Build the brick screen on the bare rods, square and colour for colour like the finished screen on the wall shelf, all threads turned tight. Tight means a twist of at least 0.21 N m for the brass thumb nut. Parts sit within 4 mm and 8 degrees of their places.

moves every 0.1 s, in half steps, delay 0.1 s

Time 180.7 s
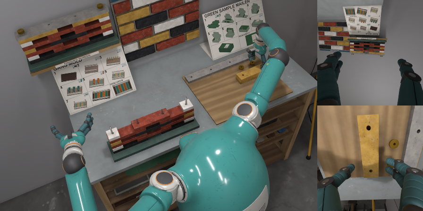C550 R609831596500600499458501591072t500455645i512544646m488544647e609757523 L390743436473525593404500472126t500575645i512426647m488426647e437746315

R500504500t500505500i500496500m500496500
R504520502i500495500m500495500
R504540502t500506500i500495500m500495500
R504554502t500505500i500495500m500495500
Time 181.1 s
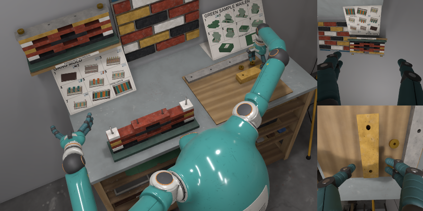C550 R609832596500600499458501591066t500458645i512542646m488542647e609758524 L390743436473525593404500472126t500575645i512426647m488426647e437746315

R502558501t500505500i500495500m500495500
R500548500500498500500t500505500i500495500m500495500
R500532500t500505500i500495500m500495500
R500516500500500500500t500504500i500495500m500495500
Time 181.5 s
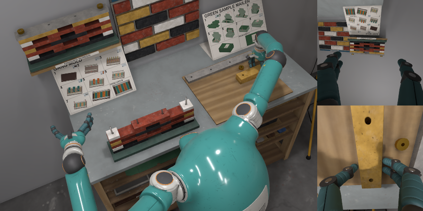C550 R610844596500600499458501591055t500464645i512536647m488536647e608762526 L390743436473525593404500472126t500575645i512426647m488426647e437746315

Rt500505500
Rt500519495i500486497m500486497
Rt500532489i500476494m500476494
Rt500535486i500473492m500473492
R499496502t500536486i500471492m500471492
R499472502
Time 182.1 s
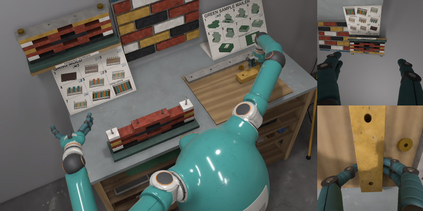C550 R610846596500600499458501591050t500467645i512534646m488534646e607763526 L390743436473525593404500472126t500575645i512426647m488426647e437746315

R496442498t500535487
R480414487
R454400476
R422418458
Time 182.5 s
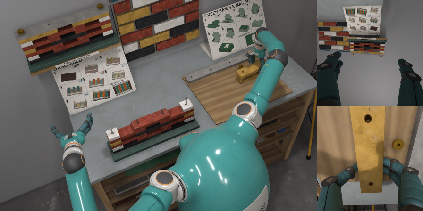C550 R608835596500600499458501591049t500467645i512534646m488534646e610758523 L391743436473525593404500472126t500575645i512426647m488426647e437746315

R399444446
R386456440
R385456439
R385458439
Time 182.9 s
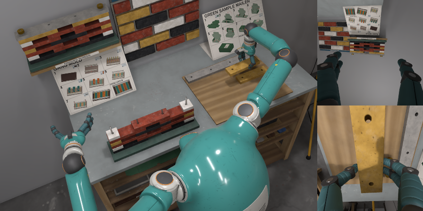C550 R588821585501600500457501590049t500467645i512534646m488534646e616753517 L390743436473525593404500472126t500575645i512426647m488426647e437746315

R386458440499502502500
R386458440
R385458437e469484515
R385460437
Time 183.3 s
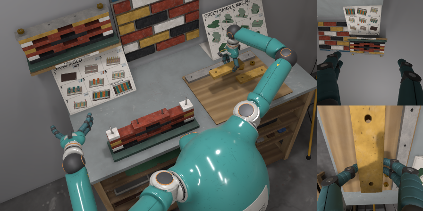C550 R564812572501600500458500591049t500467645i512534646m488534646e615751518 L390743436473525593404500472126t500575645i512426647m488426647e437746315

R385456439
R386460440
R386460440497502501500
R385466437
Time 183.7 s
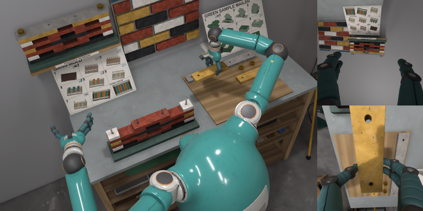C550 R540803559501600500458501591049t500467645i512534646m488534646e604747523 L390743436473525593404500472126t500575645i512426647m488426647e437746315

R384472437e417472525
R381484438e410474522
R381492438e405478518
R382498436e399482513
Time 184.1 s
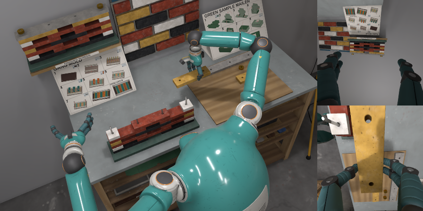C550 R514798546501600499459501591049t500467645i512534646m488534646e587742529 L390743436473525593404500472126t500575645i512426647m488426647e437746315

R380496435e391482505
R381498438e387486499
R381500438e384490491
R381498438e382494482
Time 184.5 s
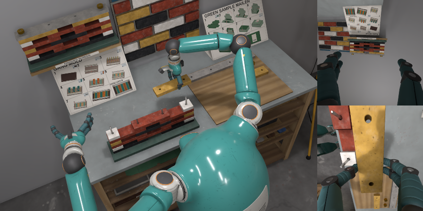C550 R489798532502600499459502591049t500467645i512534646m488534646e563738530 L390743436473525593404500472126t500575645i512426647m488426647e437746315

R382496436501502503500e386494471
R382500436e383502463
R382500436e383508454
R385498439e387510443
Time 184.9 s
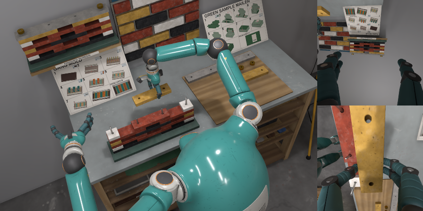C550 R463798518501600499460502592049t500467645i512534646m488534646e537738524 L390743436473525593404500472126t500575645i512426647m488426647e437746315

R392498442e395512435
R413498454
R440500468
R470498485
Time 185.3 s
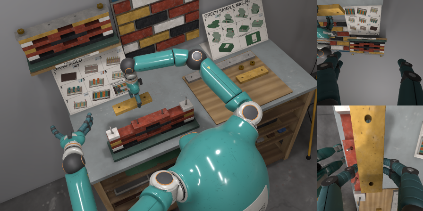C550 R441798506502600498460502592049t500467645i512534646m488534646e514741511 L390743436473525593404500472126t500575645i512426647m488426647e437746315

hold
hold
hold
R494500473
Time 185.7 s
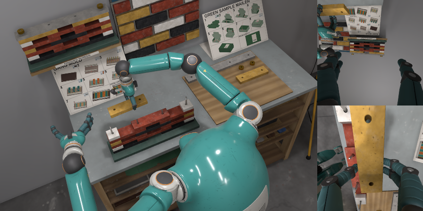C550 R437798504501600498460502592049t500467645i512534646m488534646e511742508 L390743436473525593404500472126t500575645i512426647m488426647e437746315

R486500446
R481498424
R480498420
R485502435e479492469
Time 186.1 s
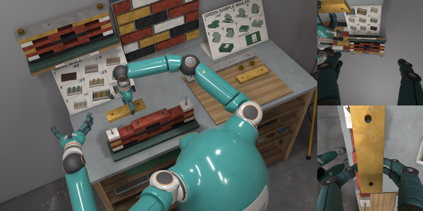C550 R434798494501600498460502592049t500467645i512534646m488534646e508741505 L390743436473525593404500472126t500575645i512426647m488426647e437746315

R490508458e485496478
R495512482e492502492
R498514495
R502520501
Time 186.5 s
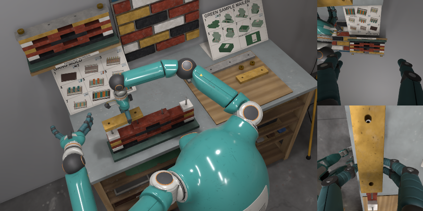C550 R432800484501600499460502592049t500467645i512534646m488534646e504741500 L390743436473525593404500472126t500575645i512426647m488426647e437746315

R502524501
R500528500
R500532500
R499538502
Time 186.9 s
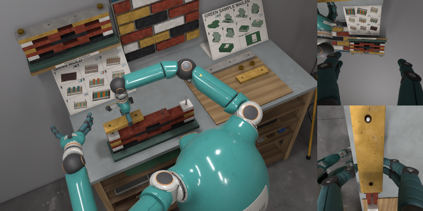C550 R432805484501600498460502592049t500467645i512534646m488534646e504743501 L390743436473525593404500472126t500575645i512426647m488426647e437746315

R499542502
R500536500
R501522498
R501510498
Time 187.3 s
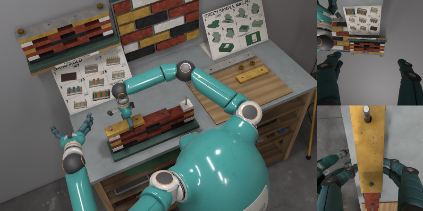C550 R432814484501600498460502592049t500467645i512534646m488534646e503747503 L390743436473525593404500472126t500575645i512426647m488426647e437746315

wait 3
R500500500t500518495i500485497m500485497
Rt500501500i500499500m500499500
Rt500499500i500501500m500501500
R500496500t500498500i500503500m500503500
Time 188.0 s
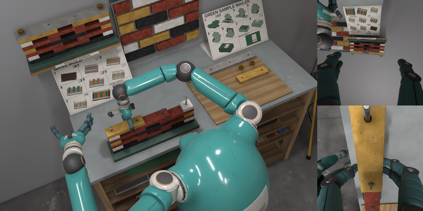C550 R432815484501600498460502592052t500466645i512535647m488535647e503748503 L390743436473525593404500472126t500575645i512426647m488426647e437746315

R500476500t500497500i500503500m500503500e501484492
R503450503t500492500i500508500m500508500e506470492
R514426517t500490500i500508500m500508500
R530422537
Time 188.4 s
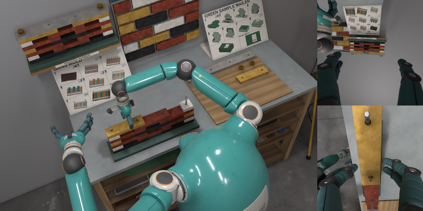C550 R432808485501600498460502592063t500460645i512540647m488540647e504744502 L390743436473525593404500472126t500575645i512426647m488426647e437746315

R552442566500502500500i500503500
R572480586t500499501e573480562
R581500596e582490568
R580500598500502500500e584496562
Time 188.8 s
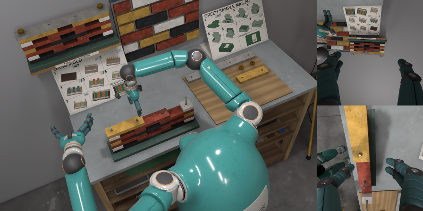C550 R445798500501600499461502592073t500454645i512544647m488544647e515738511 L390743436473525593404500472126t500575645i512426647m488426647e437746315

R580502598e583502555
R581498596501502498500e582502546
R581500596e579506539
R578500597500502500500e577508533
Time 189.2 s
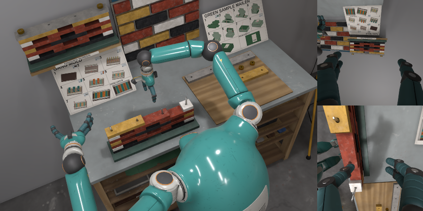C550 R462799521501600499462502592073t500455646i512544647m488544646e534738523 L390743436473525593404500472126t500575645i512426647m488426647e437746315

R578498597500502500500e576506526
R581504596e570512524
R581500596501502498500e566512520
R579498595500504500500e564512514
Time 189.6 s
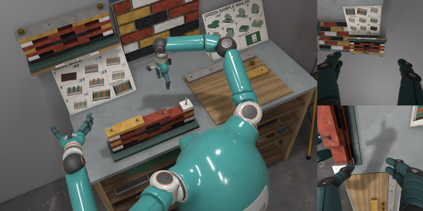C550 R479799542501600498463502593073t500455646i512544647m488544646e551740530 L390743436473525593404500472126t500575645i512426647m488426647e437746315

R575498593e552510510
R571500587
R556502568501502498500
R538500547
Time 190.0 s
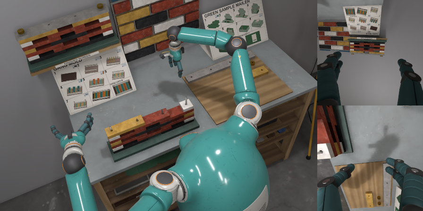C550 R495799561500600498464502593073t500455646i512544647m488544646e562743532 L391743436473525593404500472126t500575645i512426647m488426647e437746315

R518498523
R506498507
R500500500
hold
hold
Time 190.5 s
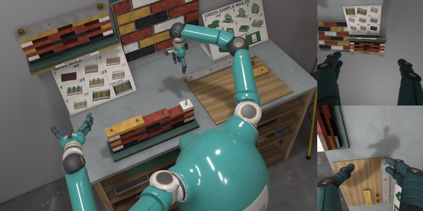C550 R498799565501600498465502594073t500455646i512544647m488544646e565744533 L390743436473525593404500472126t500575645i512426647m488426647e437746315

B498497502
B496491505
B494484509
B492477512
B489472514
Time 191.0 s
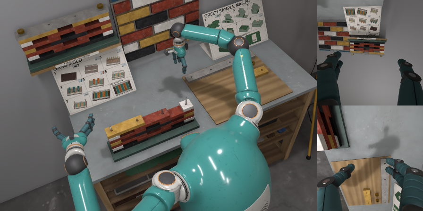C550 R499798566501600499464502593073t500455646i512544647m488544646e567744535 L393743435471525593404500471126t500575645i512426647m488426647e442746315

B487468516
B487466518
B487465519
R499500502 B487466518
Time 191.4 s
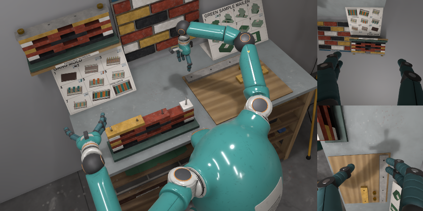C550 R506798570501600499459502591073t500455646i512544647m488544646e574744541 L406743434467525591406500466126t500575645i512426647m488426647e459746316

B488468517
B489470516
B490474514
B492480511
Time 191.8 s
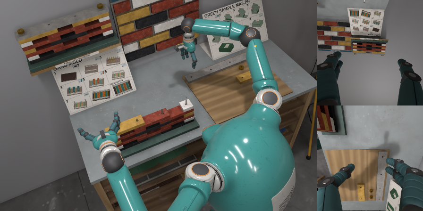C550 R512798574501600499455502589073t500455646i512544647m488544646e581744549 L419743433462525589408500461126t500575645i512426647m488426647e479746319

B494486507
B497492504
hold
hold
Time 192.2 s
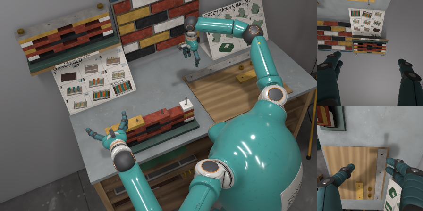C550 R515798576501600499452502588073t500455646i512544647m488544646e585744553 L426743433460525588409499459126t500575645i512426647m488426647e488746320

hold
hold
hold
hold
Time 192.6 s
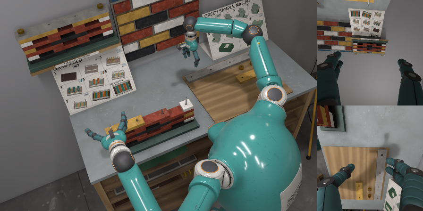C550 R514798576501600499452502588073t500455646i512544647m488544646e585744553 L425743433460525588409500459126t500575645i512426647m488426647e488746320

hold
hold
R524510506
R550520511
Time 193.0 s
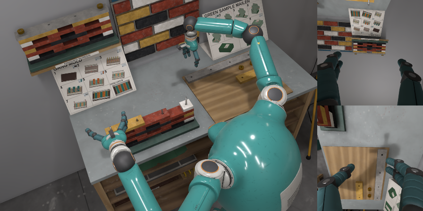C550 R515799576501600499452502588073t500455646i512544647m488544646e585744553 L425743433460525588409500459126t500575645i512426647m488426647e488746320

R580530517500502500500
R600538521
R612544524500502500500
R614546523
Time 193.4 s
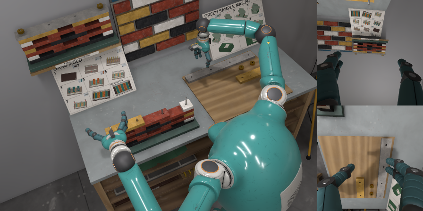C550 R533805580501600499453501588073t500455646i512544647m488544646e600746555 L425743433460525588409500459126t500575645i512426647m488426647e488746320

R613546525500502500500
R613544525
R613544525498502499500
R616544524
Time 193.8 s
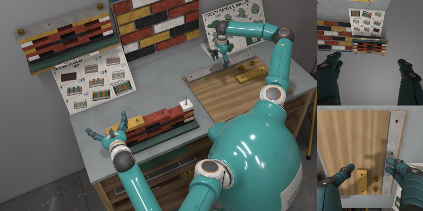C550 R558815585501600499454501589073t500455646i512544647m488544646e621750552 L425743433460525588409500459126t500575645i512426647m488426647e488746320

R614546523500502500500
R613546525
R613546525500502500500
R613544525
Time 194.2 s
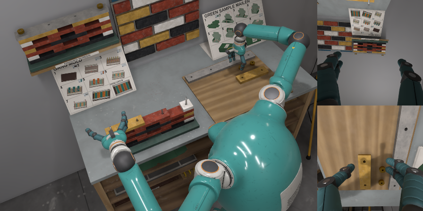C550 R582825591500600499456501590073t500455646i512544647m488544646e637752545 L425743433460525588409500459126t500575645i512426647m488426647e488746320

R610542523501502498500
R603540523501502498500
R582532518500502500500
R555522513
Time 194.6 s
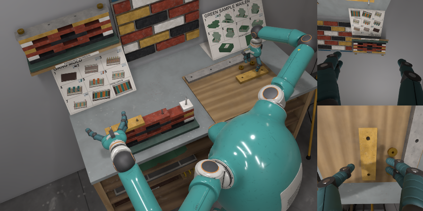C550 R605833596501600499457501590073t500455646i512544647m488544646e646753538 L425743433460525588409500459126t500575645i512426647m488426647e488746320

R528512506
hold
hold
hold
R498520499500504500500t500504500i500495500m500495500
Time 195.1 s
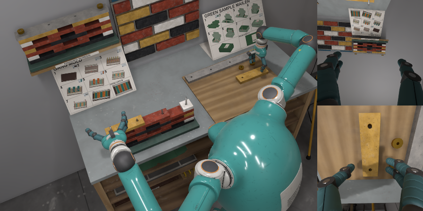C550 R610835597500600499457501590073t500455646i512544647m488544646e647752537 L425743433460525588409500459126t500575645i512426647m488426647e488746320

R498542499500506500500
R500556500t500504500i500495500m500495500
R499558502500502500500t500504500i500495500m500495500
R500548500t500505500i500495500m500495500
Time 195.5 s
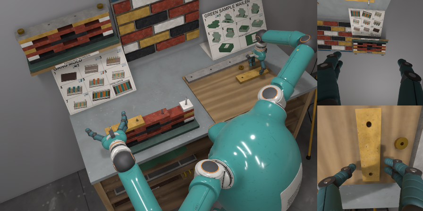C550 R610843596500600499460501592065t500458646i512540647m488540647e645753539 L425743433460525588409500459126t500575645i512426647m488426647e488746320

R500532500t500505500i500495500m500495500
R500516500t500505500i500495500m500495500
Rt500505500i500495500m500495500
Rt500501500i500495500m500495500
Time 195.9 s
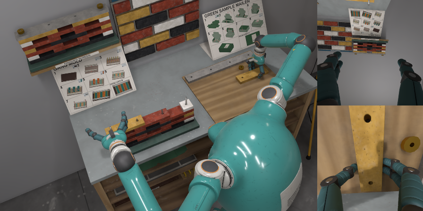C550 R610851596500600499460501592055t500463646i512535647m488535647e643755541 L425743433460525588409500459126t500575645i512426647m488426647e488746320

Rt500507498i500495499m500495499
Rt500522494i500485497m500485497
R500496500t500535487i500476493m500476493
R500472500t500536486i500473492m500473492
R496444498t500536486i500471491m500472491
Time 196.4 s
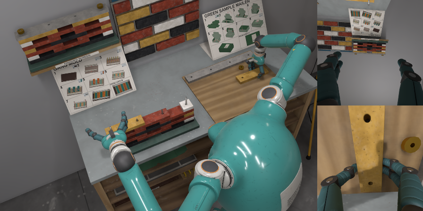C550 R610850596501600499460501592050t500466645i512533647m488533646e643755541 L425743433460525588409500459126t500575645i512426647m488426647e488746320

R482416490
R464402478m500471491
R434414461
R409438448
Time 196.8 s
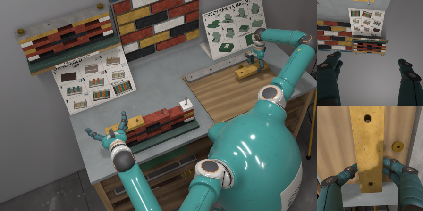C550 R606835594501600499460501592049t500467645i512533647m488533646e647752537 L425743433460525588409500459126t500575645i512426647m488426647e488746320

R395450440
R394452439
R394452439
R396454438
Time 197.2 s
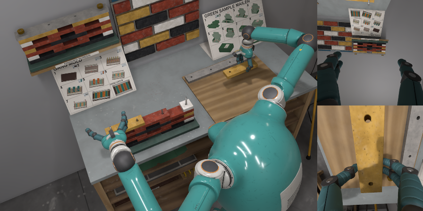C550 R586823582501600500460501592049t500467645i512533647m488533646e644751539 L425743433460525588409500459126t500575645i512426647m488426647e488746320

R396454438
R395454440e439494535
R395452440e428490536
R396452438e420486533
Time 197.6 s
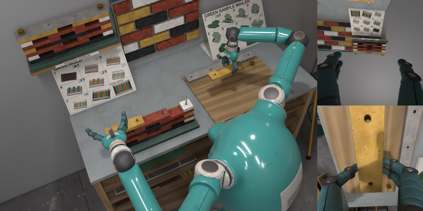C550 R563813569501600499460501592049t500467645i512533647m488533646e633751546 L425743433460525588409500459126t500575645i512426647m488426647e488746320

R396454438e410486531
R395452440e405480524
R394460439e396480518
R393464436e393480510
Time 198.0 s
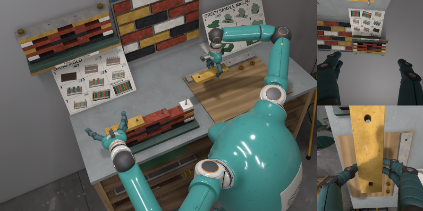C550 R541803556502600499460501592049t500467645i512533647m488533646e614748553 L425743433460525588409500459126t500575645i512426647m488426647e488746320

R391474435e387484504
R391486435e384488496
R393494436e386492488
R397496440e393494480
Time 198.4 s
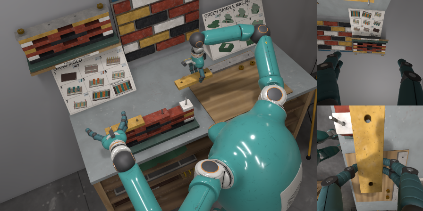C550 R517798542502600499460502592049t500467645i512533647m488533646e590744554 L425743433460525588409500459126t500575645i512426647m488426647e488746320

R420498453e417496480
R446500468e444496483
R474498484
hold
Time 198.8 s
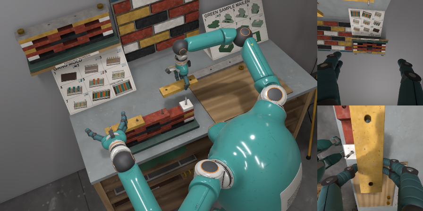C550 R500798532502600499460502592049t500467645i512533647m488533646e571743550 L425743433460525588409500459126t500575645i512426647m488426647e488746320

hold
hold
R491498475
R484498445
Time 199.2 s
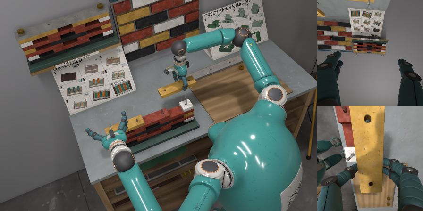C550 R499798531501600499460502592049t500467645i512533647m488533646e571743549 L425743433460525588409500459126t500575645i512426647m488426647e488746320

R481498424
R479498421500498500500
R484502436
R490506458
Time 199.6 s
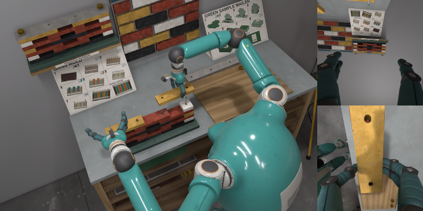C550 R495798517501600499460502591049t500467645i512533647m488533646e563742546 L425743433460525588409500459126t500575645i512426647m488426647e488746320

R495512481
R498516495
R500522500
R500524500
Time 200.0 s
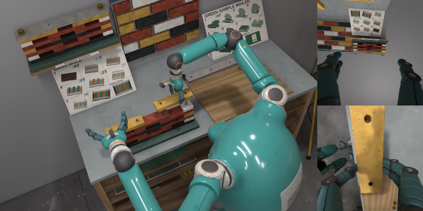C550 R493800511501600499459502591049t500467645i512533647m488533646e560742544 L425743433460525588409500459126t500575645i512426647m488426647e488746320

R500528500
R500532500e498508504
R502538501
R500542500
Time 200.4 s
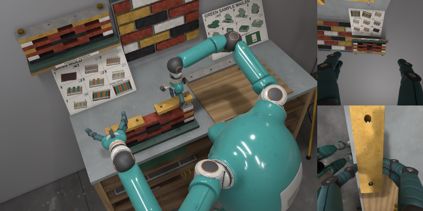C550 R493807511502600499459502591049t500467645i512533647m488533646e559745545 L425743433460525588409500459126t500575645i512426647m488426647e488746320

R500534500
R500522500
R500508500
hold
